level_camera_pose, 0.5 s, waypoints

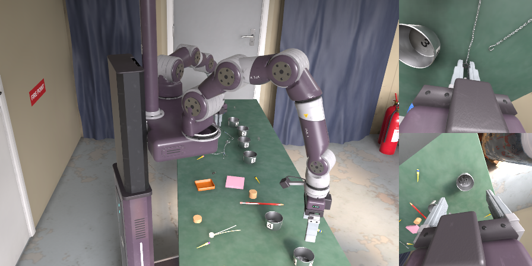R 347 728 859, 1 100 0, -21 0 -98, 94. L 120 870 1886, 0 100 0, -89 0 -46, 15. Base. Camera 882, 1 44 90, 100 -2 0
R587682465501600500479500402094 L530718722500600500411500454015 B500500500

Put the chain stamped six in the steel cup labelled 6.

L533709715500600500411500454014 B501500500
